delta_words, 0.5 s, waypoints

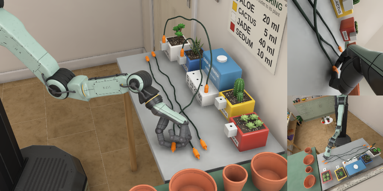R 59 902 862, -7 79 -61, 99 -1 -12, 4, tips 22 39 129, 24 72 131, 8 52 90, -13 48 79. Camera 907, -3 61 79, 100 5 0

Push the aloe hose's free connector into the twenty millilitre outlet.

R left 2 down 6 tipaway 0 close 4t502513493i503487493m500500496r500500496
